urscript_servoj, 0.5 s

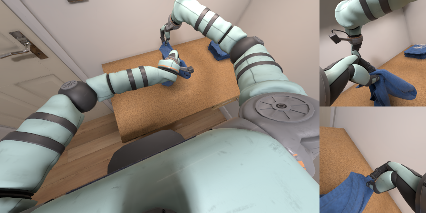R joints 61 55 -42 79 89 -84 43, 607 -287 1000, -12 -2 -99, 97 21 -12, 0, tips 14 35 102, 19 47 105, 8 47 105. L joints 80 -3 -75 76 28 -69 123, 453 -288 1002, 22 -53 -82, -90 21 -37, 1, tips 15 -34 103, 17 -49 106, 3 -47 105. Torso joints 291. Base. Camera 93 -28 1397, 38 -18 -91, -38 -92 3
servoj([1.0605, 0.9672, -0.7377, 1.3837, 1.5541, -1.4645, 0.7440]) # right
rq_move(255) # right
set_thumb([0.014, 0.035, 0.102]) # right
set_index([0.019, 0.047, 0.105]) # right
set_middle([0.008, 0.047, 0.105]) # right
servoj([1.3883, -0.0505, -1.3053, 1.3347, 0.4954, -1.2099, 2.1398]) # left
rq_move(253) # left
set_thumb([0.015, -0.034, 0.103]) # left
set_index([0.017, -0.049, 0.106]) # left
set_middle([0.003, -0.047, 0.105]) # left
set_torso([0.291])
set_base([0.000, 0.000, 0.0000])

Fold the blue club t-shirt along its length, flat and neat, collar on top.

servoj([1.0249, 0.9385, -0.7889, 1.4883, 1.5058, -1.4850, 0.8684]) # right
set_thumb([0.018, 0.066, 0.083]) # right
set_index([0.016, 0.024, 0.092]) # right
set_middle([0.005, 0.035, 0.098]) # right
servoj([1.2675, -0.0035, -1.3414, 1.4934, 0.4282, -1.3716, 2.2015]) # left
rq_move(255) # left
set_thumb([0.015, -0.050, 0.097]) # left
set_index([0.017, -0.033, 0.100]) # left
set_middle([0.004, -0.040, 0.102]) # left
set_base([0.000, 0.000, -0.0001])
